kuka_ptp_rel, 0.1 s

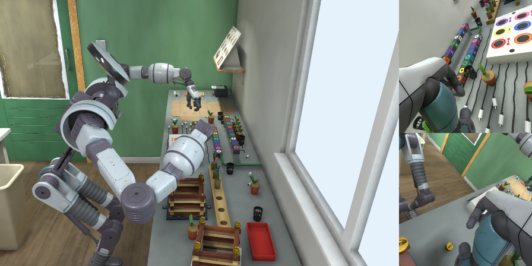R joints 96 57 -55 122 113 -86 -53, 528 -154 135, 1 0 -100, -45 90 0, 19, tips 24 31 133, 25 86 136, 9 54 93. L joints 105 95 -72 99 121 -65 -53, 582 588 133, -1 -2 -100, -64 77 -1, 14, tips 24 -34 133, 26 -83 135, 9 -54 93. Torso joints 338. Base. Camera 507 -1596 976, 5 91 -42, 100 -4 3

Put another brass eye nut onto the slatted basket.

R: PTP_REL {A1 0.24, A2 -0.99, A3 -0.43, A4 -0.19, A5 -0.12, A6 -0.54, A7 -0.18}
R: GRIP(19.1)
L: PTP_REL {A1 0.28, A2 0.08, A3 -0.48, A4 -1.49, A5 0.20, A6 0.19, A7 -0.26}
L: GRIP(14.4)
